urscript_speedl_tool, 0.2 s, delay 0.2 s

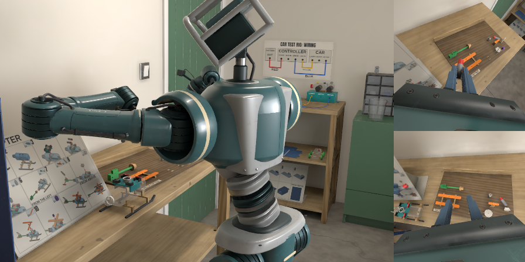R -95 318 1574, -70 70 12, 16 -1 99, 35. L -240 355 1369, -17 70 69, 97 -1 25, 13. Base. Camera 1423, 0 24 97, 100 -2 0

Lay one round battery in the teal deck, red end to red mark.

speedl(in_tool([0.000, 0.000, 0.000, 0.00, 0.00, 0.00]), a=5) # right
rq_move(174) # right
speedl(in_tool([-0.159, -0.034, -0.035, -0.65, 0.01, 0.70]), a=5) # left
rq_move(235) # left
set_base([0.000, 0.000, 0.00])
